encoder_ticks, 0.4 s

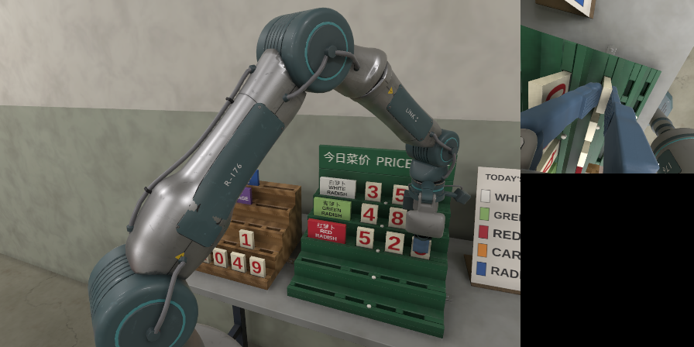R joints 35 37 90 2 49 -126, 538 -348 140, 6 -2 -100, -100 1 -6, 11. Torso joints 138. Base. Camera -222 -318 593, 84 42 -35, 42 -90 -6
2446,2467,3077,2069,2606,619,11,138,0,0,2048

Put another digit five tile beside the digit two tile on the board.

2446,2465,3076,2069,2609,619,26,138,0,0,2048
